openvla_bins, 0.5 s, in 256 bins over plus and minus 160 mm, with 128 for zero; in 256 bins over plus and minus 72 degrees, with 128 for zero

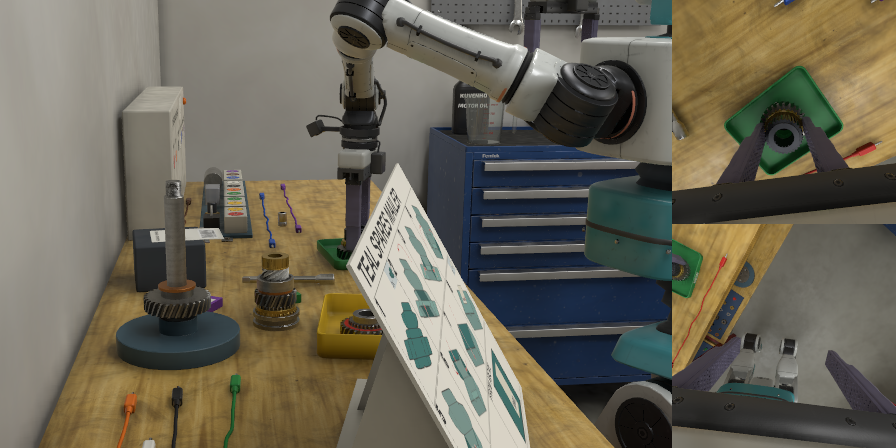R 406 -263 1611, -1 97 23, 84 -12 52, 128. L 38 27 1581, -2 97 23, 25 -22 94, 55. Base. Camera 426, 1 -97 -23

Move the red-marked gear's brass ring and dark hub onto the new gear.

128 128 128 128 128 128 255 128 129 128 128 128 128 172 128 128 128
